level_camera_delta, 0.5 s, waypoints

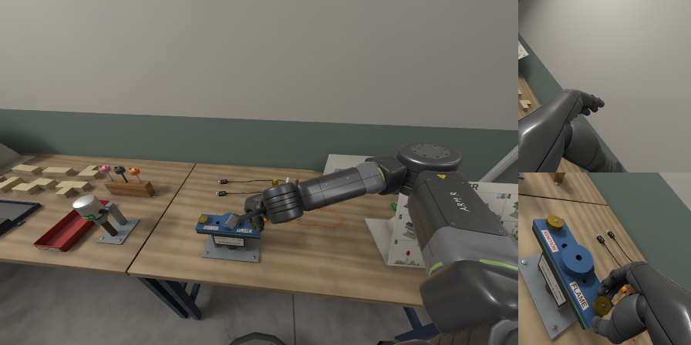R -9 463 321, 0 100 -1, -43 1 90, 30, tips 14 24 124, 24 69 125, 6 69 125, -10 43 56, -22 41 51. L -264 -13 189, 50 8 86, 84 19 -50, 96, tips 15 12 123, 21 -106 124, 4 -106 125, -13 -107 122, -28 -104 102. Base. Head -15 38. Camera 1435, 0 63 78, 100 0 0

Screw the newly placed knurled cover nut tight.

R501500500501401499501t501500500i500501500m500500500r500497503l500498505 L500500500 B500500500
